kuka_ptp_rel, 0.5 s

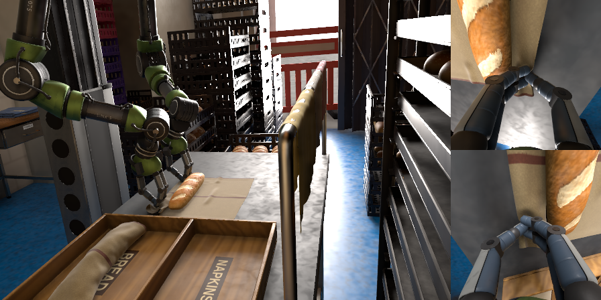R joints -28 -27 97 14 -96 27, 200 -141 19, 18 0 -98, 98 0 18, 0, tips 0 -5 145, 12 0 147, -12 0 146. L joints -47 -20 92 22 -93 45, 203 54 20, 18 0 -98, -98 0 -18, 0, tips 0 7 146, 12 -2 147, -12 -2 147. Torso joints 836. Base. Camera 717 -1063 470, -29 91 -29, 96 28 -8

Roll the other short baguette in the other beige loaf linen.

R: PTP_REL {A1 0.12, A2 0.07, A3 -0.07, A4 -0.05, A5 -0.03, A6 -0.11}
R: GRIP(0.1)
R: SET_thumb({thumb_x 0.0, thumb_y -9.2, thumb_z 3.8})
R: SET_index({index_x 0.0, index_y 10.9, index_z 3.9})
R: SET_middle({middle_x 0.0, middle_y 9.6, middle_z 3.2})
L: PTP_REL {A1 0.15, A2 0.24, A3 -0.34, A4 0.00, A5 -0.17, A6 -0.13}
L: SET_thumb({thumb_x 0.0, thumb_y 10.5, thumb_z 3.4})
L: SET_index({index_x 0.0, index_y -11.0, index_z 3.4})
L: SET_middle({middle_x 0.0, middle_y -11.2, middle_z 3.6})
